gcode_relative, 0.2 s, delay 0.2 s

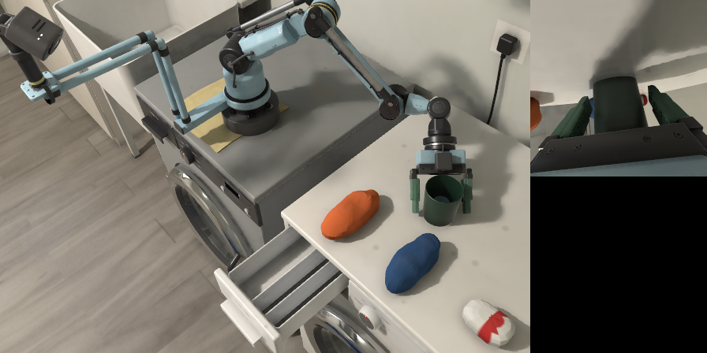R 554 90 879, 58 -58 -57, 71 71 0, 94. Camera 876 -525 1785, -55 34 -76, 63 77 -12

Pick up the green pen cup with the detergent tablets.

G91 G1 X0.0 Y0.0 Z0.0 A0.0 B0.0 C0.0 S54.0
